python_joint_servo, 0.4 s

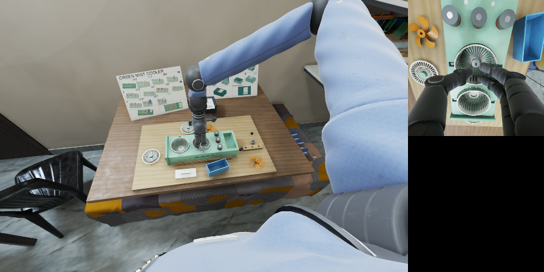R joints 105 34 -123 118 -63 -1 0, 644 -166 922, 0 -1 -100, -98 18 0, 12, tips 0 -18 176, 15 16 178, -15 17 178. Torso joints 775. Base. Head -18 50. Camera 131 -29 1587, 61 -19 -77, -30 -95 0
arm.servo_j([1.824, 0.599, -2.154, 2.064, -1.096, -0.021, 0.007])
arm.gripper.move(0.012)
arm.move_thumb(0.000, -0.018, 0.176)
arm.move_index(0.015, 0.016, 0.178)
arm.move_middle(-0.015, 0.017, 0.178)
torso.move(0.775)
base.move(0.000, 0.000, 0.000)
head.move(-0.307, 0.867)

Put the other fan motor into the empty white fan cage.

arm.servo_j([1.852, 0.656, -2.158, 2.089, -1.112, -0.010, -0.026])
arm.gripper.move(0.014)
arm.move_thumb(0.000, -0.019, 0.176)
arm.move_index(0.015, 0.018, 0.178)
arm.move_middle(-0.015, 0.018, 0.178)
head.move(-0.309, 0.867)
